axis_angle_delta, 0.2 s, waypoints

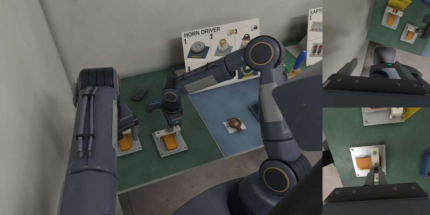R 468 -79 868, 0 0 -100, 98 -20 0, 11. L 335 193 1126, 0 0 -100, 0 -100 0, 110. Camera -36 276 1693, 56 -35 -75, -51 -86 1

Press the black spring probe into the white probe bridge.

right position: 0.0 0.0 -1.1; rotation: 0.32 0.95 -0.02 0.2; gripper: 0.0
left position: 0.1 0.0 0.0; rotation: 0.31 0.95 0.05 0.2
